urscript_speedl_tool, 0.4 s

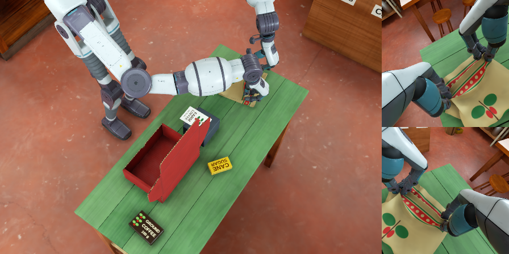R 260 1524 1025, -39 91 15, 90 41 -14, 0, tips 24 52 153, 34 67 156, 6 61 153. L 317 1532 1187, -39 91 16, -75 -41 52, 0, tips 21 -43 152, 32 -59 154, 6 -60 153. Base. Camera 1565, 0 87 49, 100 0 0

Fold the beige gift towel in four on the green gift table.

speedl(in_tool([0.000, 0.000, 0.000, 0.00, 0.00, 0.00]), a=5) # right
rq_move(127) # right
set_thumb([-0.002, -0.096, 0.007]) # right
set_index([0.001, 0.080, 0.001]) # right
set_middle([0.003, 0.066, -0.001]) # right
speedl(in_tool([0.000, 0.000, 0.000, 0.00, 0.00, 0.00]), a=5) # left
rq_move(123) # left
set_thumb([-0.004, 0.076, 0.007]) # left
set_index([-0.002, -0.083, 0.001]) # left
set_middle([0.000, -0.067, 0.000]) # left
set_base([0.000, 0.000, 0.000])
